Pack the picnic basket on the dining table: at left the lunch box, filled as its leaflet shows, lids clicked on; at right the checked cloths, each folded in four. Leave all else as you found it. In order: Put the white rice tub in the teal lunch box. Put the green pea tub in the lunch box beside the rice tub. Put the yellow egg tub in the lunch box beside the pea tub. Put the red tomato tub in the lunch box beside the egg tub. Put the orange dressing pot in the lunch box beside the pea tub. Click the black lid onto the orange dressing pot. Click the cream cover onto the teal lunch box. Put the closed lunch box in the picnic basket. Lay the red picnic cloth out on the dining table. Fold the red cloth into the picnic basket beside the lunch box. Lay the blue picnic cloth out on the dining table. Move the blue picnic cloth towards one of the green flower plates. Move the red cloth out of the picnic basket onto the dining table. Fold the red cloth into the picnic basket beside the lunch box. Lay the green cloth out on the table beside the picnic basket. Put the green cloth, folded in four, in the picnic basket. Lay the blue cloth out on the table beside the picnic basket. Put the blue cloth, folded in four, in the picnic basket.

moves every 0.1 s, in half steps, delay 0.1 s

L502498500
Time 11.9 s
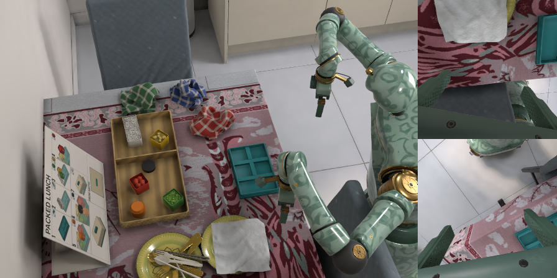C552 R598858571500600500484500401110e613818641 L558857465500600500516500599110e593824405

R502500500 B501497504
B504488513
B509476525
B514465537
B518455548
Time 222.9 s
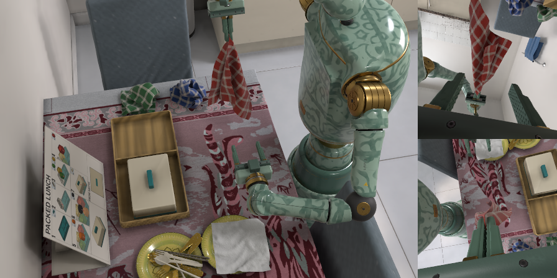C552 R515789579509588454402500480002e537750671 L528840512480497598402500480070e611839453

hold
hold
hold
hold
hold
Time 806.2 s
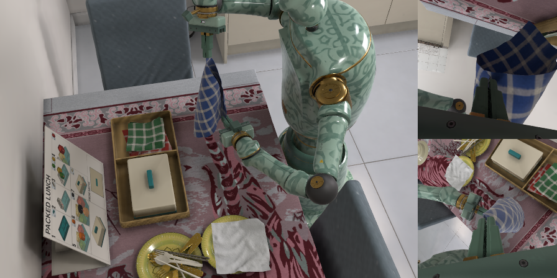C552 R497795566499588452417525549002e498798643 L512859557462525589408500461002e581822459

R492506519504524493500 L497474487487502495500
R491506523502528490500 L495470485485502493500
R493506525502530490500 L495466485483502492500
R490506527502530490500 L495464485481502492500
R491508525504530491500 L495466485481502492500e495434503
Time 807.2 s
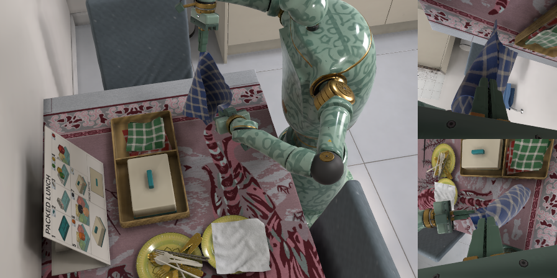C552 R492800578490591459459533585002e499793658 L509842548470556577407500464002e581797460

R491506525504530491500 L495466483483504494500
R493506523502530490500 L497466483483504494500
R491508525502532490500 L495470487483502492500
R489510524502530490500 L490474488483502494500
R487510524502530490500 L490478492483502494500e481476512
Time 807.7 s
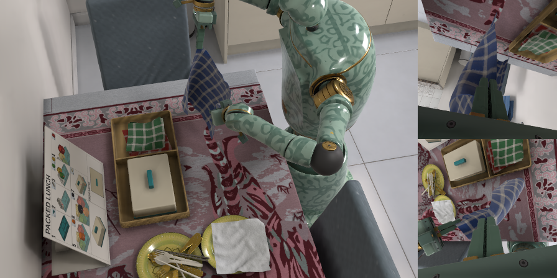C552 R489802585487593465487534593002e500790665 L507834543475569568406499466002e579788462

R487512522502530490500 L487482495482502496500e479480512
R487516522500530492500 L486490499484502497500e474476517
R485516521500530492500 L483492503484502499500
R483516523500530490500 L480494506484502499500
R483516521498532489500 L482494506484502499500
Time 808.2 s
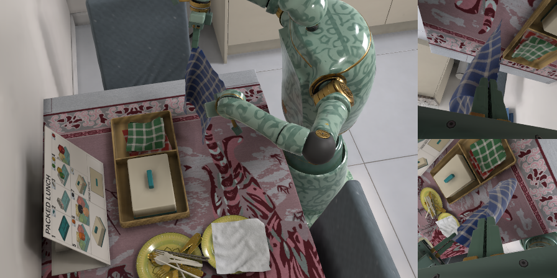C552 R485806591486594469517534593002e502790671 L502831543478579557405497468002e572782467

R483518521498532489500 L481494504486502499500
R485518521500530490500 L481494504486502499500
R485516521500530490500 L483494505484502499500
R485516521498530491500 L483494505484502499500
R485516521498530491500 L480494506484502501500
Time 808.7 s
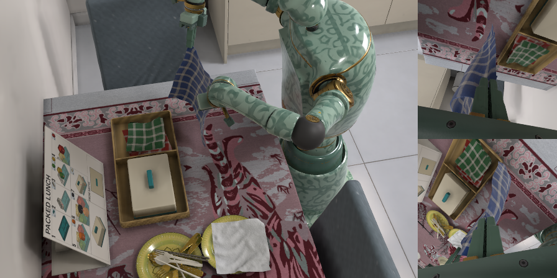C552 R481811596486595471546532583002e503791676 L497830544480587546405494470002e565775474

R486518519498530489500 L480494506484502501500
R483518521500530490500 L481494504484502499500
R483518521500530490500 L481494504486502499500
R485516521498530489500 L481494504486502499500
R485516521498530489500 L483494505484502499500
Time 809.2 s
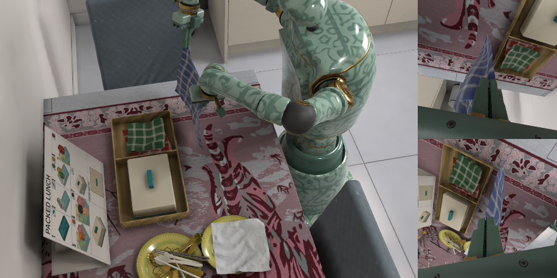C552 R476816602487596473570528566002e504792680 L491828546481592533404490473002e559769482

R485518521498530489500 L483494505484502499500
R485518521500530490500 L481494504484502499500
R483518521500530490500 L481494502484502499500
R483516521498530491500 L481494504484502499500
R485516521498532491500 L481492504484502501500
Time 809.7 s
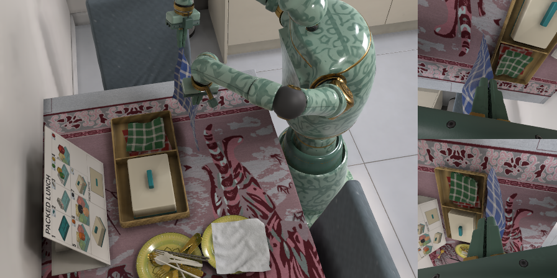C552 R472821608489596476588521544002e505793684 L486827547484597520403488477002e553764492

R486516519500530490500 L481492504484502501500
R488514518500526492500 L485492503486502499500e482496527
R491512514499522494500 L487494501490502500500e484502519
R494508511499516494500 L491496502492502500500e488500516
R494504507499512496500 L494498501
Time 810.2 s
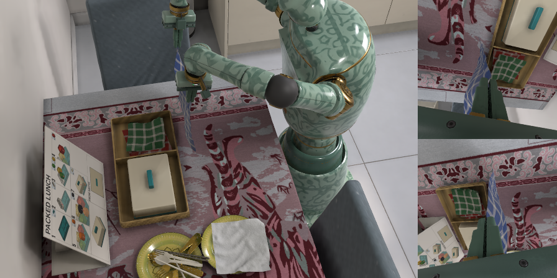C552 R469825612491597477596515523002e506793686 L482826548484598509403486480002e549762499

R497502503 L498498502496500499500
L500498500498500500500
hold
hold
R502498500
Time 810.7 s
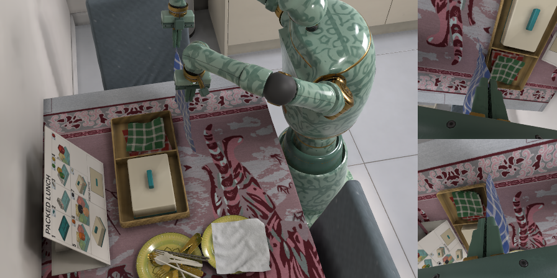C552 R468826613491597477597514520002e506794686 L481826548484599507403486480002e548762500

hold
hold
hold
hold
hold
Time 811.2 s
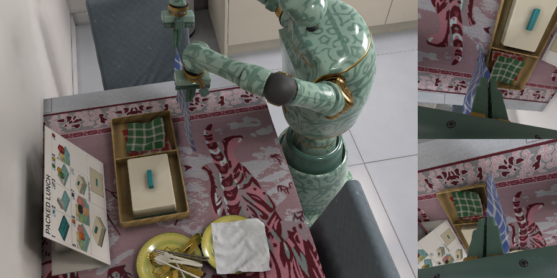C552 R468826613491597477597514520002e506794686 L481826548484599507403486480002e548762500

hold
hold
hold
hold
hold
hold
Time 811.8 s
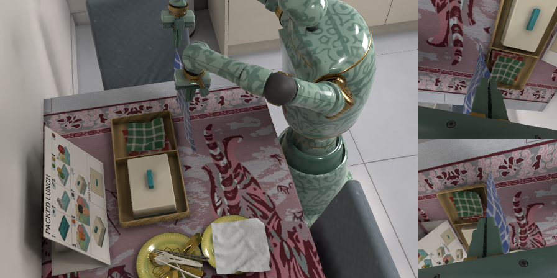C552 R468826613491597477597514520002e506794686 L481826548484599507403486480002e548762500

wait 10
R502506500 L502506500
R503512503500502498500 L504514499500500498500
R507520504501502496500 L506520499501502496500
R511526504501500494500 L510526500503502495500
R519534506502500492500 L518534502503500495500
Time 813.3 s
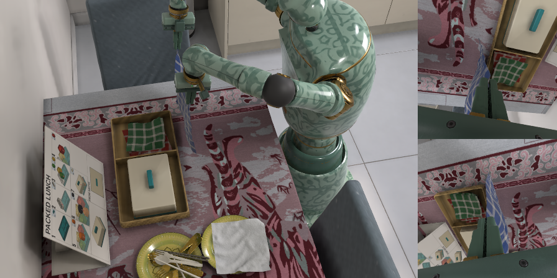C552 R469830613493597477597512519002e506796687 L482830548487599508403489481002e547764499

R525540509502500490500 L526540503502500492500
R530542511502500490500 L532542505502500490500
R535542509502500488500 L535542507502500490500
R541540509502500488500 L541540509502502490500
R545538510502500490500 L545538510502502490500
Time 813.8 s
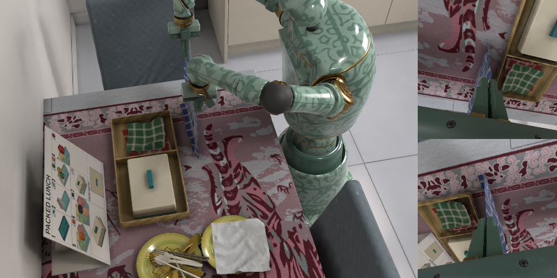C552 R478841615502598479598502520002e507801691 L491841549495599510402497481002e546768496

R551538511502500492500 L551538511502500490500
R553536511502500492500 L553538511502500492500
R553536511502500492500 L553534511502500492500e504504491
R553534511502500492500 L553534511502500492500e504502493
R554534514502500492500 L555534512501500494500
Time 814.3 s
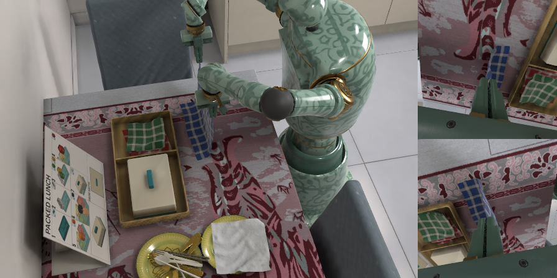C552 R491851618508598480598496519002e510805697 L504851552502599511402504480002e547770493

R555534512502500492500 L557534512501500494500
R555534512502500492500 L555534512501500494500
R555536512502500492500 L555536512502500492500
R553536511502500492500 L553536511504502493500
R553538511501500494500 L552536513504502493500
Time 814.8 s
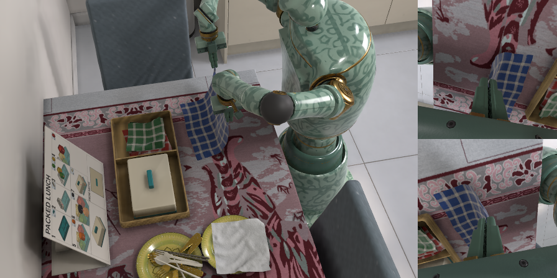C552 R506861621514597481598489519002e514810702 L519861554508599512402510481002e546773491

R551538511502500492500 L551538511502500492500
R551540511502500492500 L553540511502500492500
R549540512504500493500 L551538511502500492500
R549538510502500492500 L549538510502500492500e484516509
R543534509502500492500 L543534509502500492500e483514513
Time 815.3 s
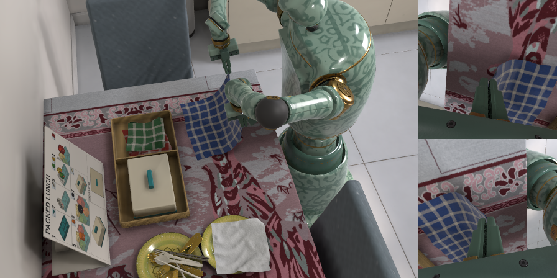C552 R519872624521596483597483519002e516816705 L533872557515598514403517481002e542777492

R537528508501500494500 L537528508501500494500
R527520506501500496500 L529520506501500496500
R520514504 L520514504
R512508502500500498500 L510508502500500498500
hold
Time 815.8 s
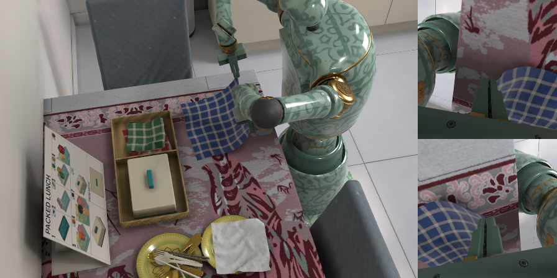C552 R526877625524596483596479519002e518819706 L539877558518597514404520481002e540780493

hold
hold
hold
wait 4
R494502499 L494500499
R484504497 L488502498500500498500
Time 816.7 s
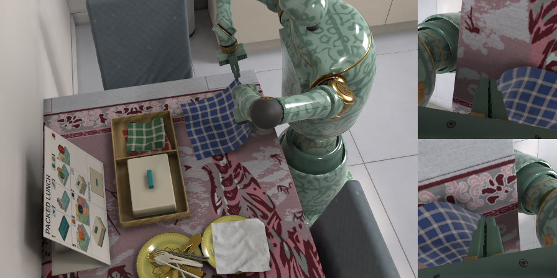C552 R526877625524596484596479519002e518819706 L539877558518597514404520481002e540780493

R475504495500500498500 L480506496
R468506495 L471508492498500498500
R458510493500500498500 L463510490499500496500
R453512490501500496500 L457510491
R449512489501502496500 L455512489501500496500
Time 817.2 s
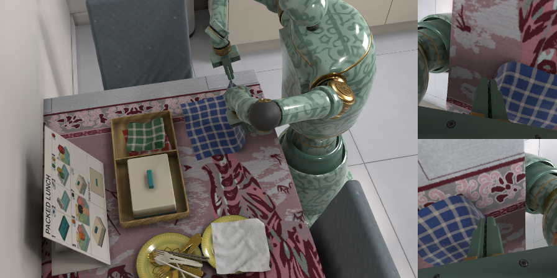C552 R517879624526595484595477519002e515820703 L531879557521597514405523481002e538783493

R451514490501502496500 L457514489499500494500
R451516490501500494500 L457516489500500492500
R453518488502500492500 L457518489502502492500
R453518488502500492500 L457520489502500492500
R453520488502500492500 L460520487502500492500
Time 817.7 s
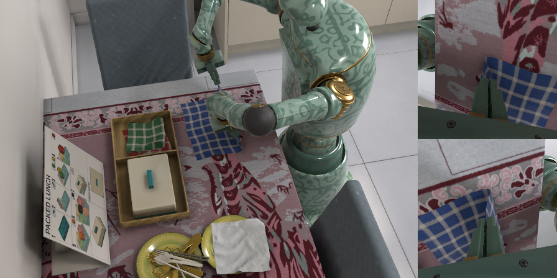C552 R504884621532593485594471518002e510823696 L519884554527595515406529482002e534791495

R455520489502500492500 L459520489502500492500
R455522489502500492500 L459522489502500490500
R457522489502502492500 L461522490502500490500e484546509
R461522490502502492500 L466522489502500492500
R465522491502500492500 L470524489502500492500
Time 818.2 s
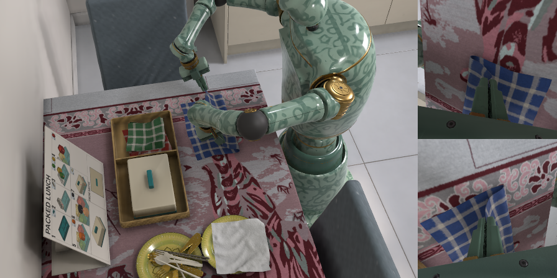C552 R492890618540591486591462518002e505826686 L508890551535592516409538482002e530801497

R467522491502500492500 L471524492502500492500
R469524491502500492500 L473524492502500492500
R471524492502500492500 L475524493502500492500
R473524494504500493500 L477524493502500492500
R475522495504500493500 L479522493502500492500
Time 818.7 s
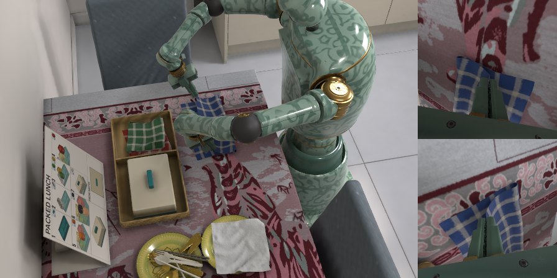C552 R483896616548587488587455517002e502830675 L500896549543589518413545483002e526809504

R479520493502500492500 L479520493502500492500e492538521
R481518494501500494500 L483518494502500492500e492540519
R485514495501500494500 L487516495501500494500
R488510498 L490512498501500496500
R492508498501500496500 L494508499501500496500
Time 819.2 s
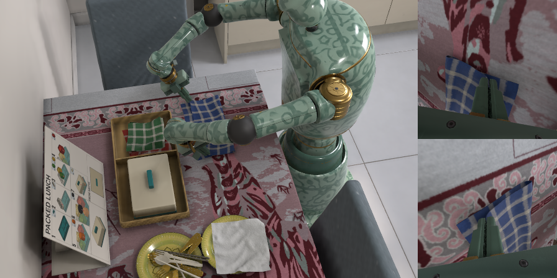C552 R477902614554584489584448517002e500834665 L495902548549585519416552484002e524818509

R496506499 L496504499
L497502497
hold
R500498500
hold
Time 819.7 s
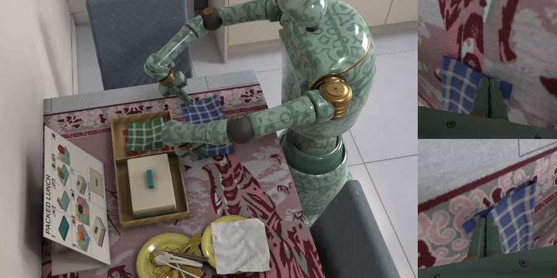C552 R476903614555583490583447516002e500834663 L494903548550585519417553484002e524819510

hold
hold
R496500499 L496500499498500498500
R490500498 L490500498
R486502497 L488502498
R489502496 L489502496
